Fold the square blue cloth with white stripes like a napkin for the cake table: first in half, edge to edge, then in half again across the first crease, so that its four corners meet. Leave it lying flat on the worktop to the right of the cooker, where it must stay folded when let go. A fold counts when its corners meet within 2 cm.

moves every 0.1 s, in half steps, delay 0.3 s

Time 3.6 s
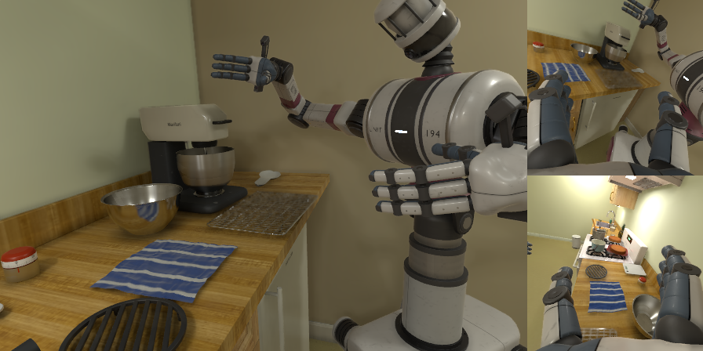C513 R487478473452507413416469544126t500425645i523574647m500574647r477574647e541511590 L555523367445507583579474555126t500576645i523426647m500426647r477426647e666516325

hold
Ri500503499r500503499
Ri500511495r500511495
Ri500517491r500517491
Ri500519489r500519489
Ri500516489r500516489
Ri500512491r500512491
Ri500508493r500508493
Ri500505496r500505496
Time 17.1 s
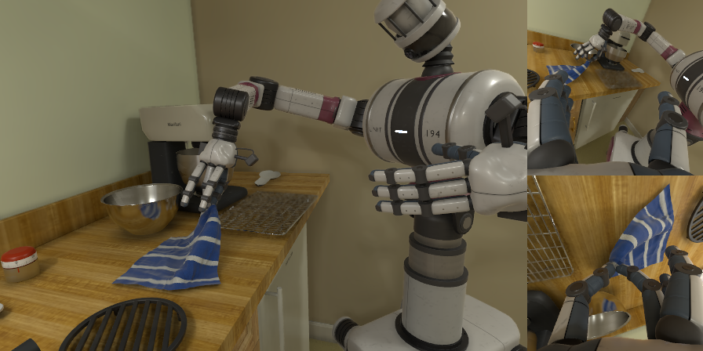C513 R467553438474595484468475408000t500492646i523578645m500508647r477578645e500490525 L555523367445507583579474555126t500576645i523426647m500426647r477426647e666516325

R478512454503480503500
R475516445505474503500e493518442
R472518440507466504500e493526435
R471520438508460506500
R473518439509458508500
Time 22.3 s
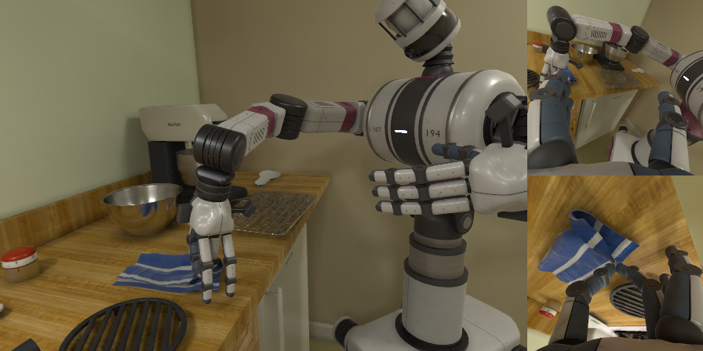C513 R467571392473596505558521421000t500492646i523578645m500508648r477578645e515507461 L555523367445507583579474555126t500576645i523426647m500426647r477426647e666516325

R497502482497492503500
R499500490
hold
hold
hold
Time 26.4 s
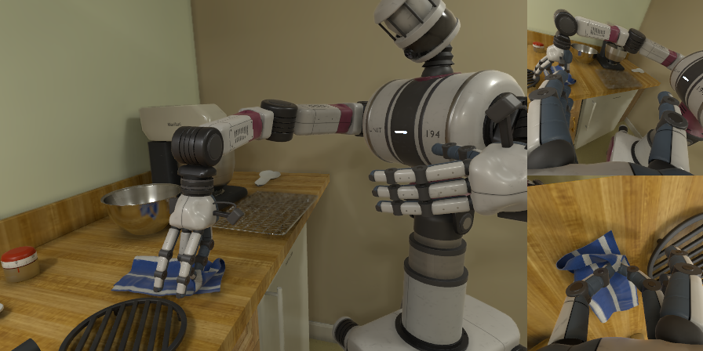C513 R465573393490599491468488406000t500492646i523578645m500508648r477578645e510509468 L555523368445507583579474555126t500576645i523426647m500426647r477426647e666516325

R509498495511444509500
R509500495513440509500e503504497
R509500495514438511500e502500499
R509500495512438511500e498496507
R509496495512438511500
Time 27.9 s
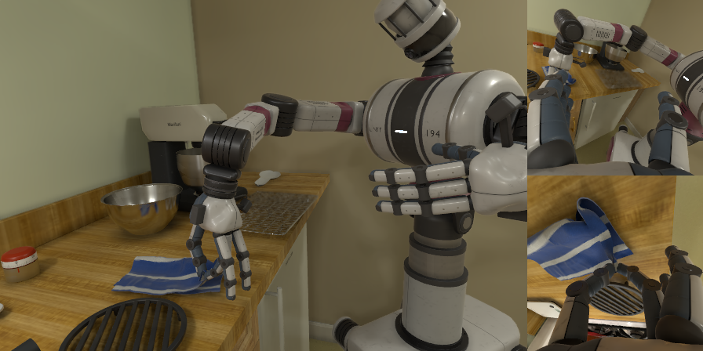C513 R471572391475597494584518450000t500492646i523578645m500508648r477578645e510506469 L555523367445507583579474555126t500576645i523426647m500426647r477426647e666516325

R500500500500500500500
Rm500478489
Rt500508495i500507497m500486492r500507497
Rt500494498i500514492m500502497r500514492
Rt500484499i500523485m500513499r500523485
Rt500483500i500517488m500516500r500517488
Ri500511491r500511491
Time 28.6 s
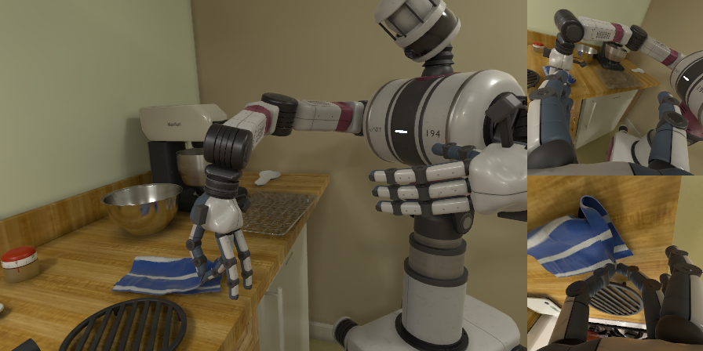C513 R471572390475597495585519451000t500492646i523581644m500508647r477581644e510506469 L555523367445507583579474555126t500576645i523426647m500426647r477426647e666516325

Rt500494500i500505496m500506500r500505496
hold
hold
hold
R500500508499494496500
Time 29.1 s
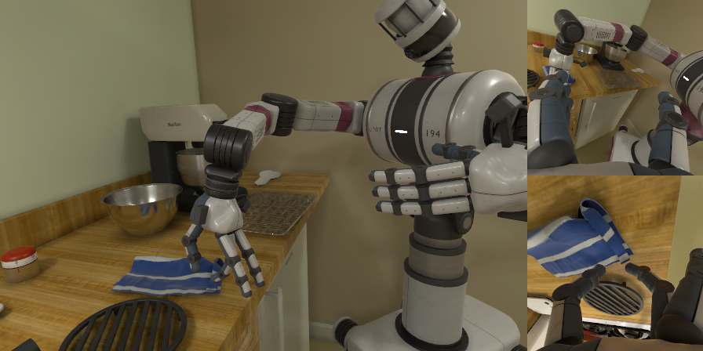C513 R471572390475597495585519451030t500476645i523603629m500523646r477603629e510506469 L555523367445507583579474555126t500576645i523426647m500426647r477426647e666516325

R503500516500490492500
R504500526498484488500
R505500532498478486500
R505502536499474482500
R506504536498472478500
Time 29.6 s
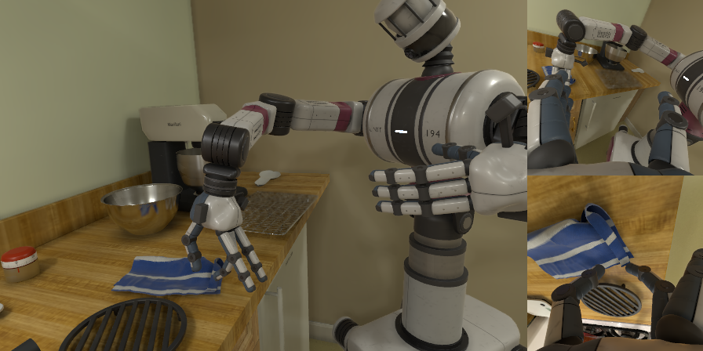C513 R472572393481598492589514458030t500476645i523603629m500523646r477603629e507505473 L555523367445507583579474555126t500576645i523426647m500426647r477426647e666516325

R506506527498474478500
R504504520499478482500e493518517
R504506513498482488500e495518510
R505510509500486494500e496514507
R504514507501490498500
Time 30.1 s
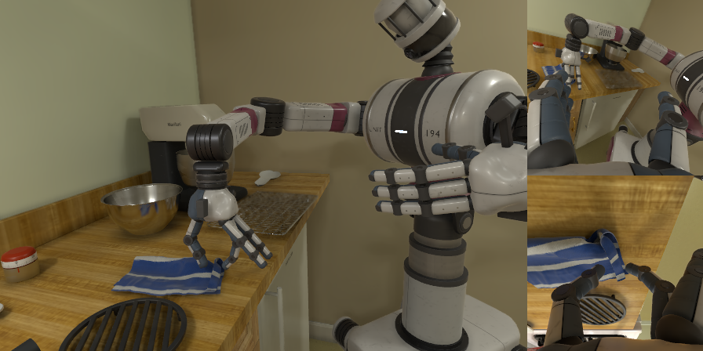C513 R473572401500599488598497480030t500476645i523603629m500523646r477603629e503508482 L555523367445507583579474555126t500576645i523426647m500426647r477426647e666516325

R504520505502492499500
R503518503500494500500
R505516503500494500500
R509510502
R513504500
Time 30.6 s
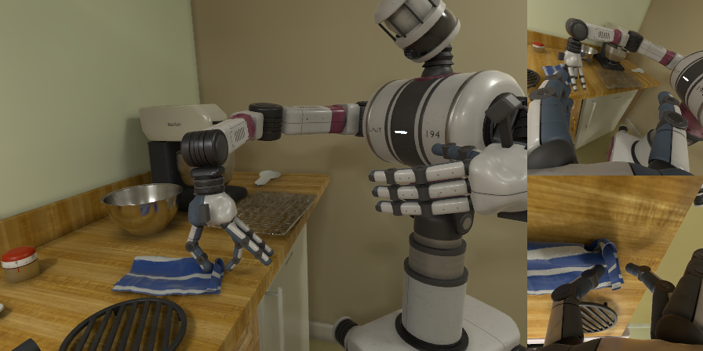C513 R475576403504599488599495489030t500476645i523603629m500523646r477603629e502511483 L555523367445507583579474555126t500576645i523426647m500426647r477426647e666516325

R515500500
R516500499
R516502499
R518502499
R518500499
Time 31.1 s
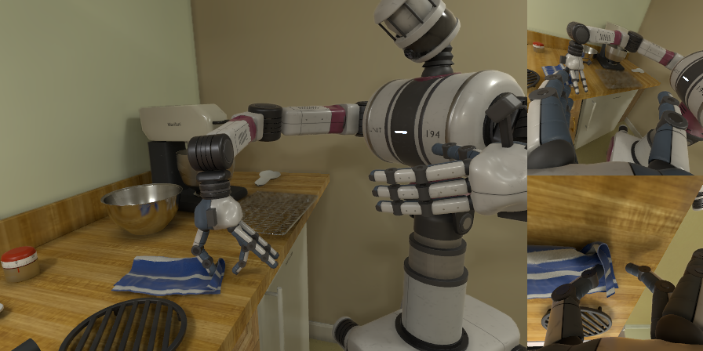C513 R478578403504599488599495491030t500476645i523603629m500523646r477603629e502511485 L555523367445507583579474555126t500576645i523426647m500426647r477426647e666516325

R518500499
R516500499
R514500498
R508500500
hold
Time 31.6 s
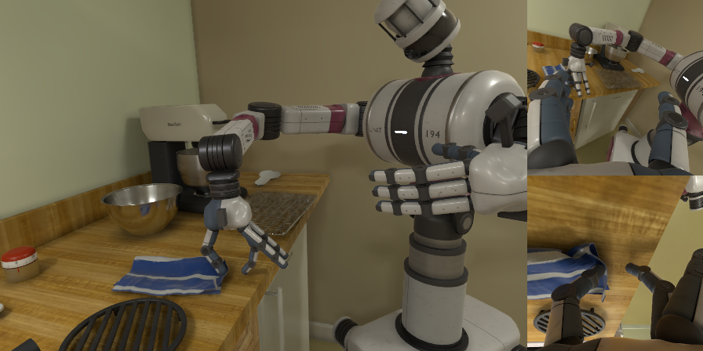C513 R483578403504599489599495491030t500476645i523603629m500523646r477603629e501510486 L555523367445507583579474555126t500576645i523426647m500426647r477426647e666516325

R500500500
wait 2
R504500493500502500500
R507502488498504501500e502508493
R507502481498506501500
R506502477500506500500
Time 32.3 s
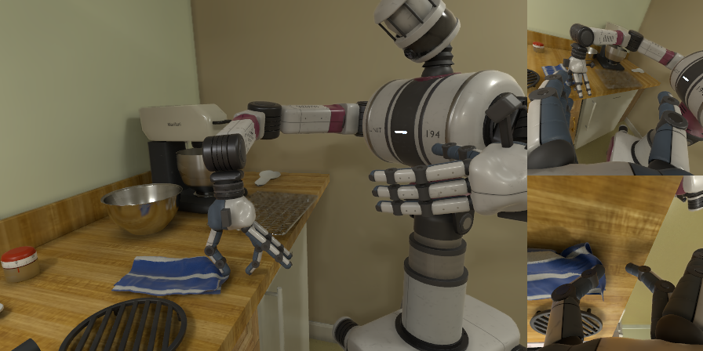C513 R484578403504599489599495491030t500476645i523603629m500523646r477603629e501510485 L555523367445507583579474555126t500576645i523426647m500426647r477426647e666516325

R502500472500506500500
R498500471500506500500
R495500470498506501500
R497502470498506501500
R497502470498506501500
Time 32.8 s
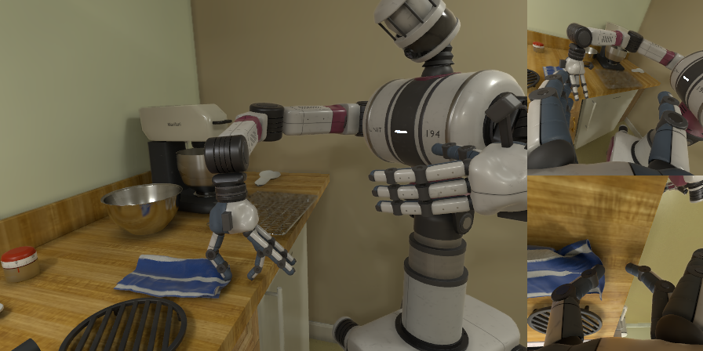C513 R485578397504599488599495485030t500476645i523603629m500523646r477603629e504511479 L555523367445507583579474555126t500576645i523426647m500426647r477426647e666516325

R498500471500506500500
R499500475500504500500
R500500479498504501500
R500500487
hold
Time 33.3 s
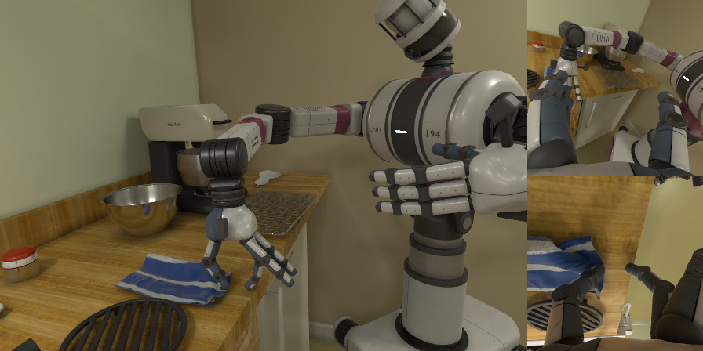C513 R484578389503599487598494480030t500476645i523603629m500523646r477603629e508512471 L555523367445507583579474555126t500576645i523426647m500426647r477426647e666516325

hold
hold
R500492500500502500500
R499482498
R496476495498506501500
R493476490496508501500
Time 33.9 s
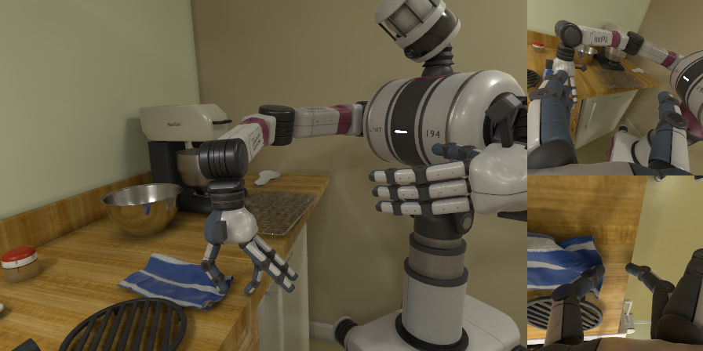C513 R484578387503599486598494479030t500476645i523603629m500523646r477603629e509512470 L555523367445507583579474555126t500576645i523426647m500426647r477426647e666516325

R483478484495512504500
R474482476495516504500
R471488473494514502500
R473494473494510502500
R477496480494508502500
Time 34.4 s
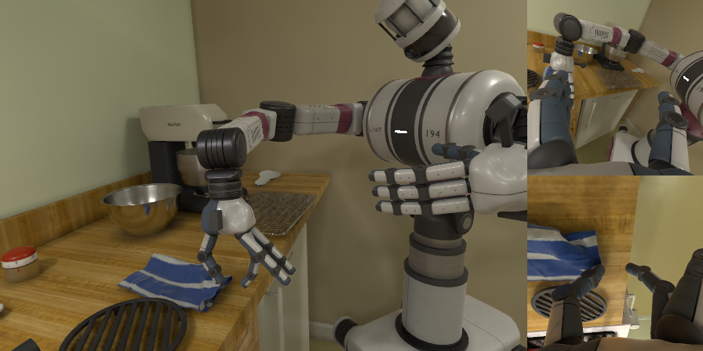C513 R481572384500599483596495471030t500476645i523603629m500523646r477603629e511509467 L555523368445507583579474555126t500576645i523426647m500426647r477426647e666516325

R483498486
R491500492
hold
hold
hold
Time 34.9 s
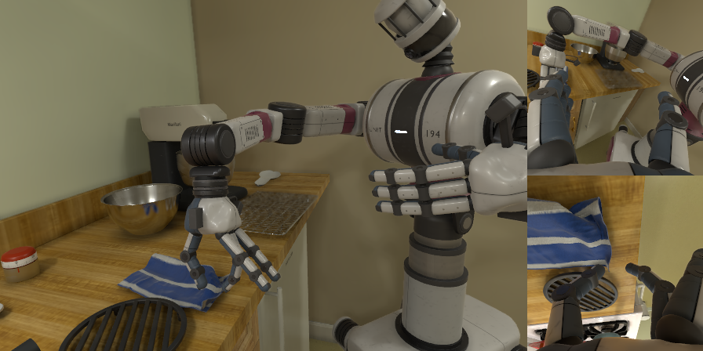C513 R476571379498598480593494464030t500476645i523603629m500523646r477603629e516511460 L555523368445507583579474555126t500576645i523426647m500426647r477426647e666516325

R493508496496502501500
R489516491495502504500
R491524490493500504500
R497526490492500502500
R504522493e495520506
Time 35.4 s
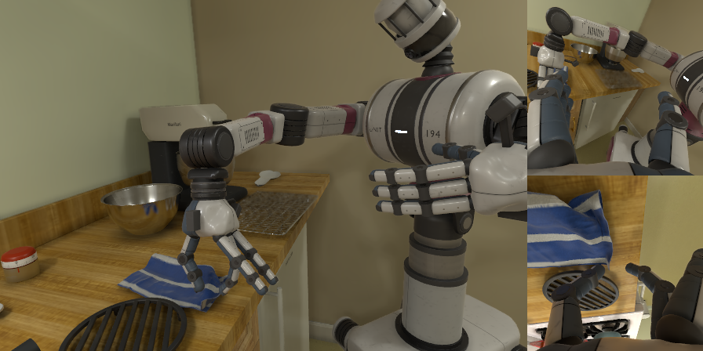C513 R474573378497597478593495463030t500476645i523603629m500523646r477603629e516512459 L555523367445507583579474555126t500576645i523426647m500426647r477426647e666516325

R510516491
R516508489
R520504490502500499500
R520500490
R518500490504500499500
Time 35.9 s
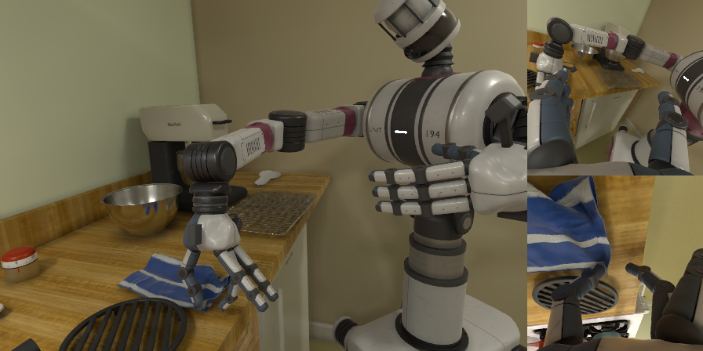C513 R476578375496597474593494464030t500476645i523603629m500523646r477603629e516516460 L555523367445507583579474555126t500576645i523426647m500426647r477426647e666516325

R511504495
R504506499
hold
hold
R502492499
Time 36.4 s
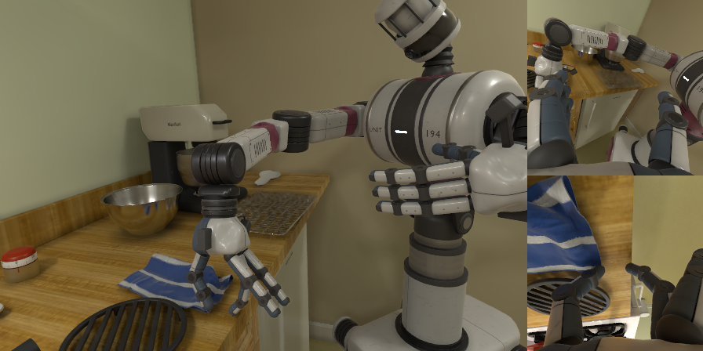C513 R479578373496597477593495463030t500476645i523603629m500523646r477603629e518516458 L555523367445507583579474555126t500576645i523426647m500426647r477426647e666516325

R500482500
R495474506502500499500
R489470514
R485474521504500499500
R483484526
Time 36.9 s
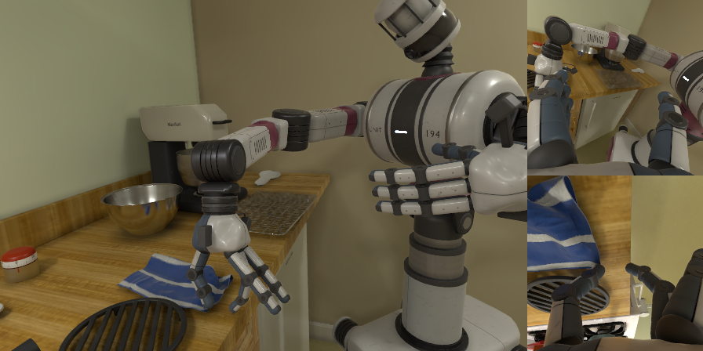C513 R479575374496597477593495463030t500476645i523603629m500523646r477603629e517514458 L555523367445507583579474555126t500576645i523426647m500426647r477426647e666516325

R484492524504500499500
R489496518
R494498508
hold
R500500500
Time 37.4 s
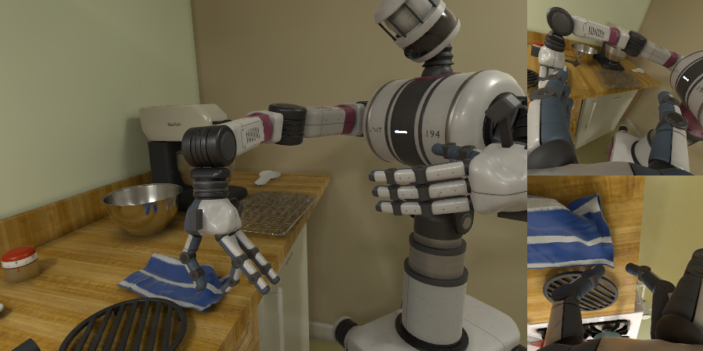C513 R475571379497598480593495463030t500476645i523603629m500523646r477603629e515511461 L555523367445507583579474555126t500576645i523426647m500426647r477426647e666516325

hold
R499500502t500495500m500504500
R496498507t500491500m500508500
R492498515502500499500
R485498525504502501500
R481500535505502503500
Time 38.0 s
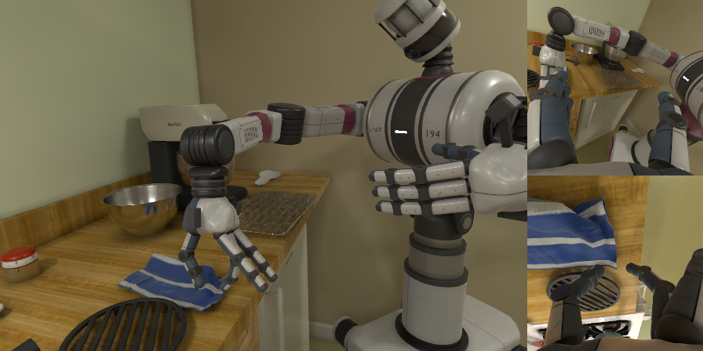C513 R475571380497598480593495463037t500472645i523603629m500527646r477603629e514511462 L555523367445507583579474555126t500576645i523426647m500426647r477426647e666516325

R477498542507502502500
R474498547507502502500e479498534
R478498544506502500500
R482498537506502500500
R487498527504502501500
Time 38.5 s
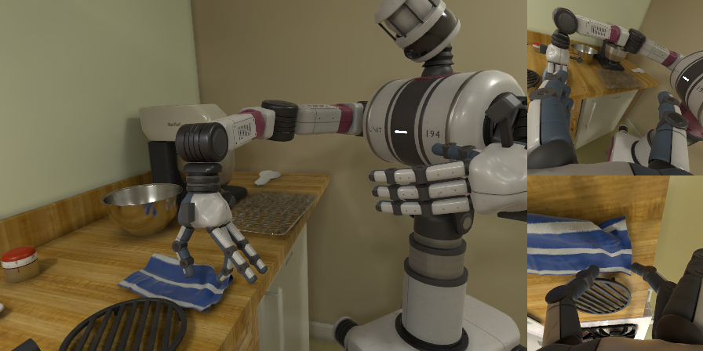C513 R469570390495599485592499462046t500467645i523603629m500531646r477603629e509509469 L555523367445507583579474555126t500576645i523426647m500426647r477426647e666516325

R491500519502502501500
R495500510
R497500503502500499500
hold
hold
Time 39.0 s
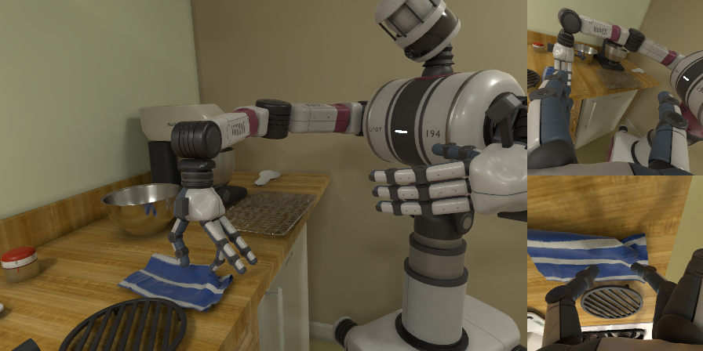C513 R466570396494599488592500460047t500467645i523603629m500531646r477603629e507508474 L554523368445507583579474555126t500576645i523426647m500426647r477426647e666516325

R508506500t500499500m500502500
R514514498501500498500
R516520499
R513524500t500499500
R507522504
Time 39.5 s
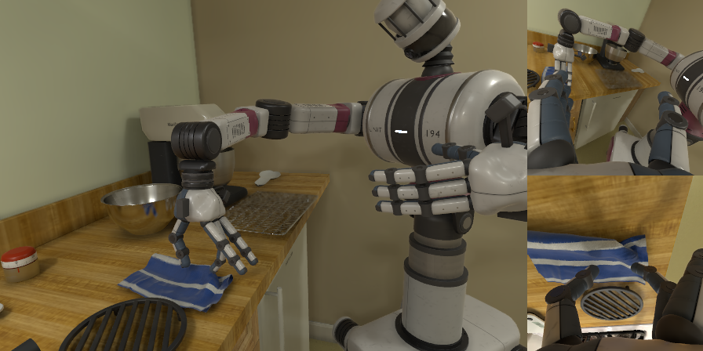C513 R467572396495599489592500460048t500466645i523603629m500532646r477603629e507509473 L555523368445507583579474555126t500576645i523426647m500426647r477426647e666516325

R503520503
R501520504
R501518504t500495500m500504500
R501510504t500493500m500507500
R501504504
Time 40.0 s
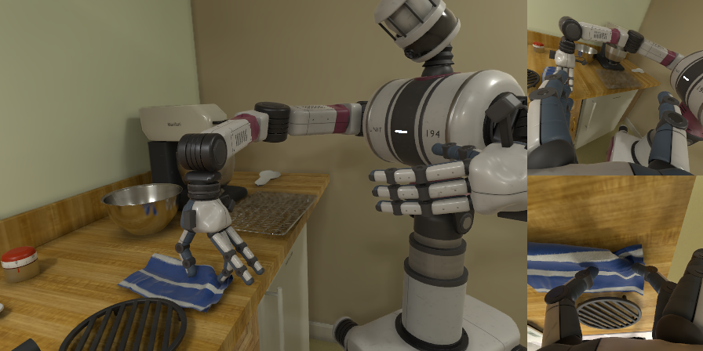C513 R469577397496599489592500460049t500466645i523603629m500533646r477603629e506511475 L555523367445507583579474555126t500576645i523426647m500426647r477426647e666516325

R501500504
R501500504
R502500506m500502500
R503500510t500499500
R505500515
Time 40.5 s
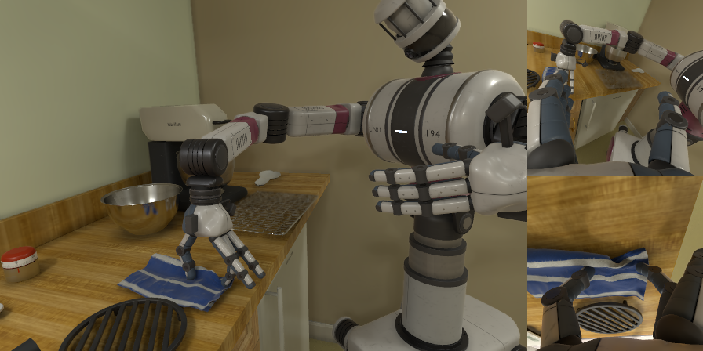C513 R470579398496599489592500460062t500459645i523603629m500539646r477603629e505511476 L555523367445507583579474555126t500576645i523426647m500426647r477426647e666516325

R506500521502502499500e489502526
R511500530
R513500538500504500500
R516498545
R517500549499504498500
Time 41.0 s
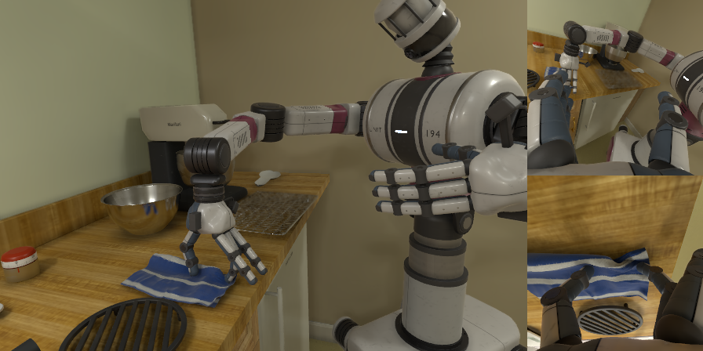C513 R471579403496599490591500460063t500459645i523603629m500540646r477603629e502511483 L555523367445507583579474555126t500576645i523426647m500426647r477426647e666516325

R516500547499504498500
R515500542
R512500532502502499500
R508500521502502499500
R505500511
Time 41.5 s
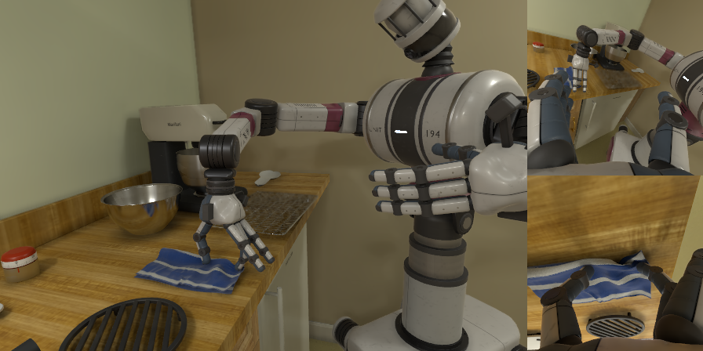C513 R476579415495599489590500457063t500459645i523603629m500540646r477603629e498507497 L555523367445507583579474555126t500576645i523426647m500426647r477426647e666516325

hold
hold
hold
R498500494
R497500490500496500500
R497500489
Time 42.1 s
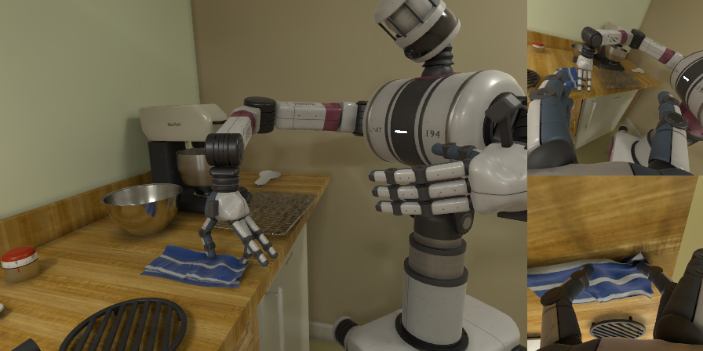C513 R477579418495599490590500456063t500459645i523603629m500540646r477603629e498507500 L555523367445507583579474555126t500576645i523426647m500426647r477426647e666516325

R497500490500496500500
R498500494
hold
hold
R500502500499500498500e499510502
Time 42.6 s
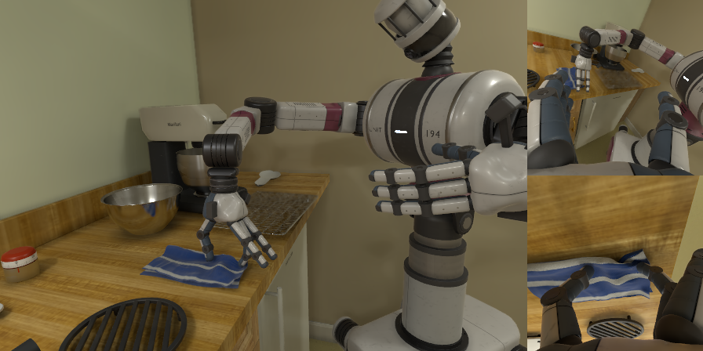C513 R476579416496599490591500458063t500459645i523603629m500540646r477603629e498507497 L555523367445507583579474555126t500576645i523426647m500426647r477426647e666516325

R500504500t500495500m500504500
R501504498t500491500m500508500
R505502496500504500500t500491500m500509500
R505502496t500492500m500508501
R505502496500504500500t500493500m500506501
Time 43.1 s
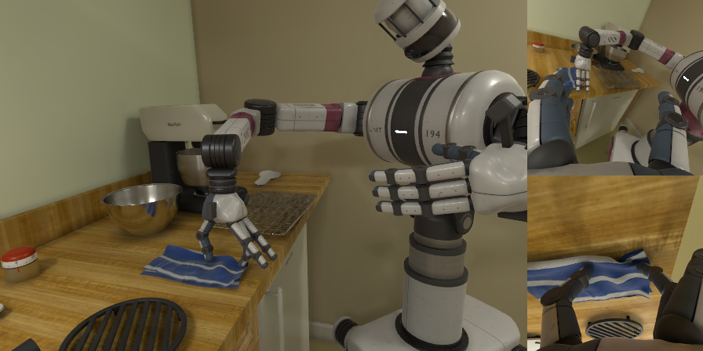C513 R476579415496599489591499458066t500457645i523603629m500542646r477603629e498508497 L555523367445507583579474555126t500576645i523426647m500426647r477426647e666516325

R505502496m500505501
R505502496500504500500m500504500
R503502497t500501500
Rt500503500m500501500
Rt500508500i500499501m500492500r500499501
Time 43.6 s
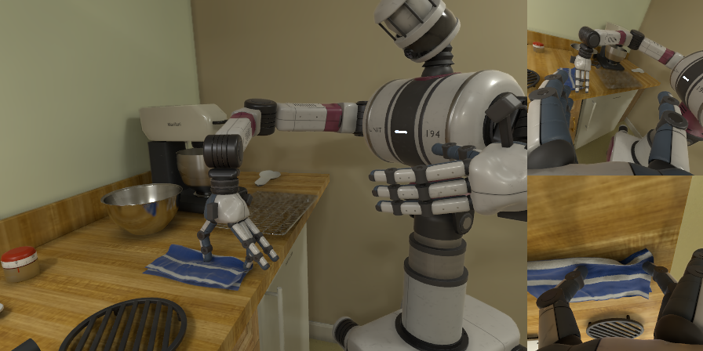C513 R477579414496599489590499456084t500448645i523603629m500549647r477603629e498508497 L555523367445507583579474555126t500576645i523426647m500426647r477426647e666516325

Rt500512500i500496504m500484500r500496504
Rt500515499i500493506m500478498r500493506
Ri500493506m500484498r500493506
Rt500508499i500494505m500493499r500494505
Rt500509500i500493505m500495500r500493505
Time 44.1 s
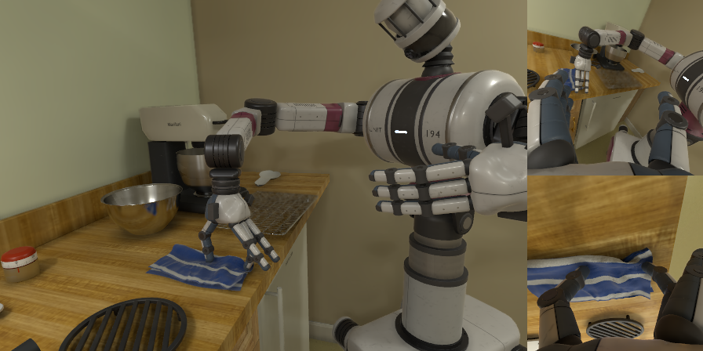C513 R478579414496599489589499455068t500456645i523601631m500541647r477601631e498508497 L555523367445507583579474555126t500576645i523426647m500426647r477426647e666516325

Rm500498500
Ri500499501r500499501
R500502500t500504500i500500499m500500501r500500499
Ri500502498r500502498
Ri500503498r500503498
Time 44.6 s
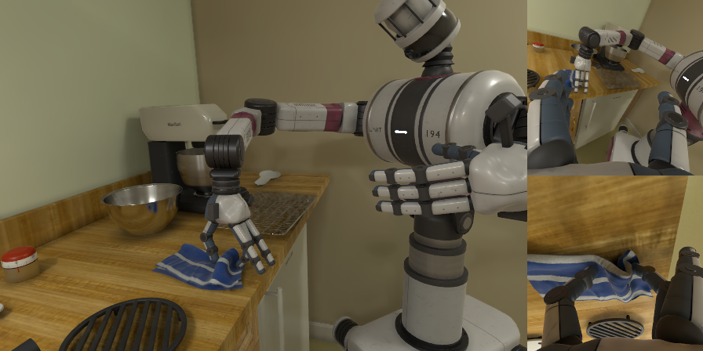C513 R478579414496599489589499455042t500468644i523591639m500528645r477591639e498508497 L555523367445507583579474555126t500576645i523426647m500426647r477426647e666516325

Rt500502500
Ri500503498r500503498
Rt500495502i500502498m500507502r500502498
Rt500475505i500504496m500525504r500504496
Rt500459502i500507494m500537502r500507494
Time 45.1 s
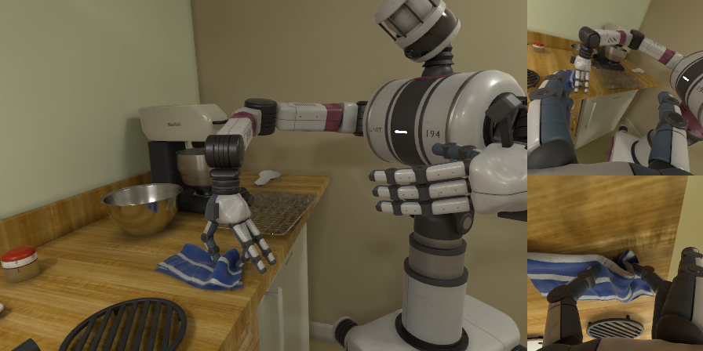C513 R478579414496599489589499455039t500471644i523595636m500528646r477595636e498508497 L555523367445507583579474555126t500576645i523426647m500426647r477426647e666516325

Rt500459498m500540498
Rt500466493m500533494
Rt500477492m500516496
Rt500485493i500501499m500503499r500501499
Rt500493496m500497501
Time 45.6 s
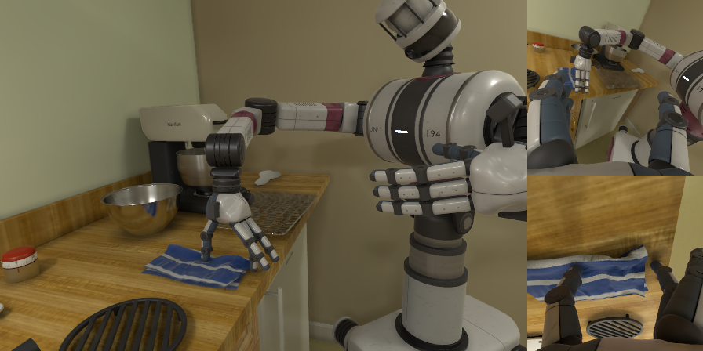C513 R478579414495599490589499455125t500429647i523602630m500572647r477602630e498508497 L555523367445507583579474555126t500576645i523426647m500426647r477426647e666516325

Rt500502501m500497501
Rt500506503
Rt500506503
R500498500
R500494500
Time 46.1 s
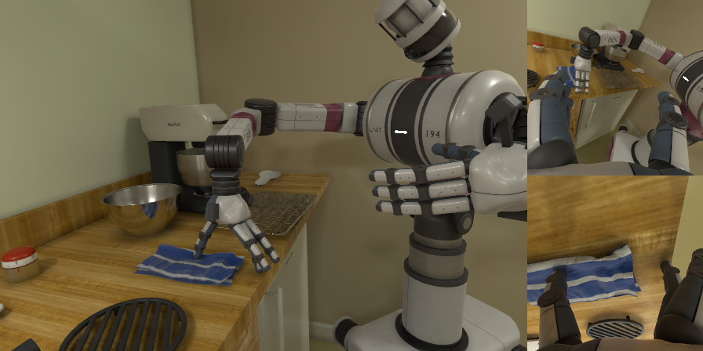C513 R478579414496599489589499455126t500420643i523602629m500575646r477602629e498508497 L555523367445507583579474555126t500576645i523426647m500426647r477426647e666516325

R500490500t500502501
R500482500
R500474500
R500468500
R500468500t500502500m500498500
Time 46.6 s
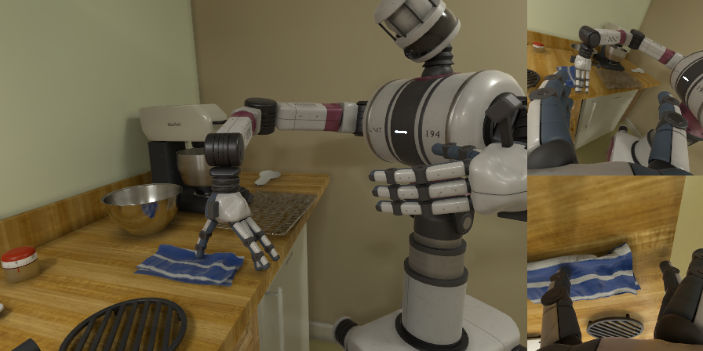C513 R478577414496599489589499455126t500424644i523602629m500574646r477602629e498507497 L555523367445507583579474555126t500576645i523426647m500426647r477426647e666516325

R500474500t500511500m500490500
R500482500t500512500m500488500e501498502
R500490500t500511500m500489500
R500496500t500508500m500489500
Rt500507500m500496500
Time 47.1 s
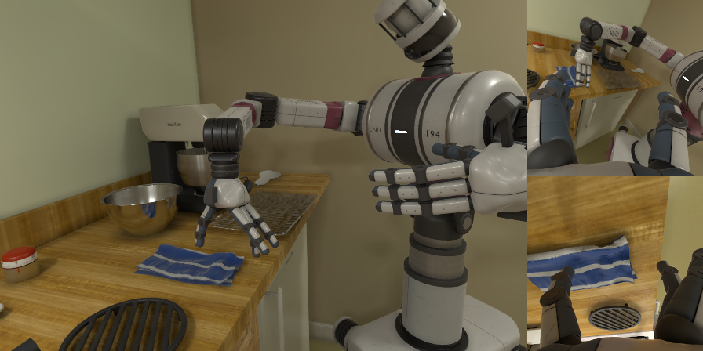C513 R478570414496599489589499455114t500433645i523602629m500565647r477602629e499503497 L555523367445507583579474555126t500576645i523426647m500426647r477426647e666516325

Rt500506500m500496500
Rt500503500m500499500
Rt500499500i500499501m500492500r500499501
Rt500501500i500501500m500497500r500501500
Rt500503500
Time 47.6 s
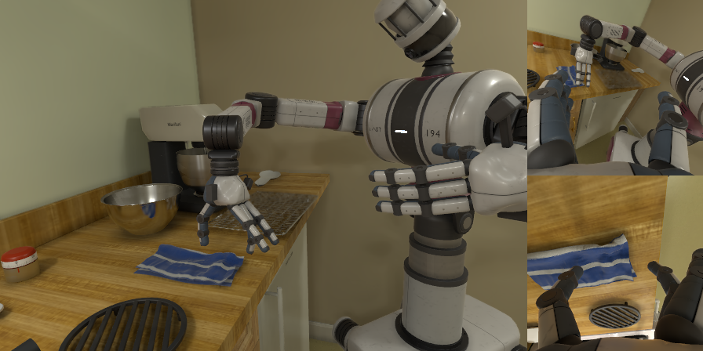C513 R478569414496599489589499455096t500442646i523602629m500556647r477602629e499503497 L555523367445507583579474555126t500576645i523426647m500426647r477426647e666516325

Ri500499501m500495500r500499501
R493500504i500499500m500497500r500499500
R484500509499498504500t500510500m500489500
R470498517500496506500t500511500m500489500
R459498525498496509500t500510499m500489499
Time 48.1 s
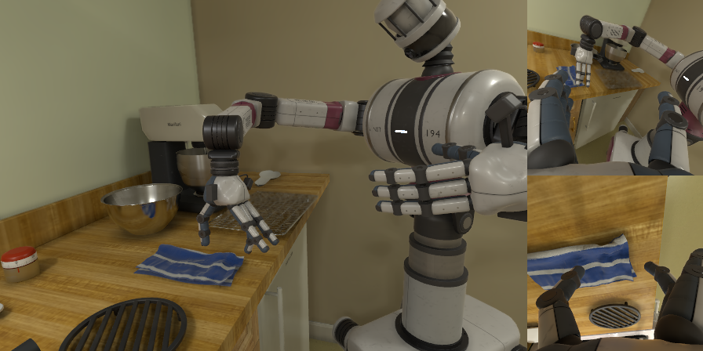C513 R477569414496599489589499455087t500444646i523601631m500550647r477601630e499503497 L555523367445507583579474555126t500576645i523426647m500426647r477426647e666516325

R445498533500494513500t500507499m500488499
R433500541501492516500t500506500m500488500e495502533
R428500545501494510500t500507500m500489500e496508528
R426504545500496500500t500510500m500496500e495516518
R430506540502496493500t500511500m500497500
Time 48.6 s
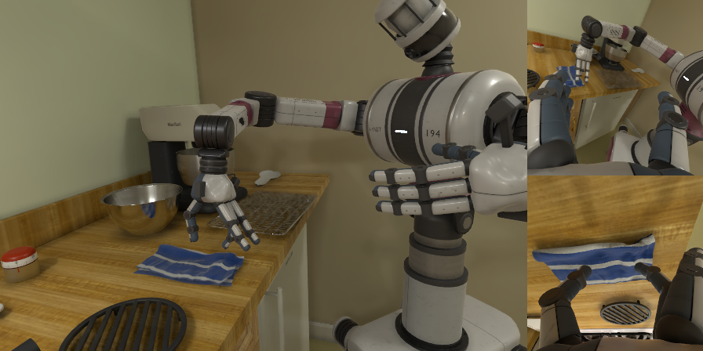C513 R465569422487598489591507459059t500456645i523598633m500533646r477598633e498502503 L555523367445507583579474555126t500576645i523426647m500426647r477426647e666516325

R438512537503496489500t500512500m500498500
R447514526503496489500t500503499i500504497m500493499r500504497
R461520516503496491500t500507498i500501499m500486497r500501499
R478524502504496493500t500502500i500504496m500499500r500504496
R490526495503496497500t500507499i500501499m500495499r500501499
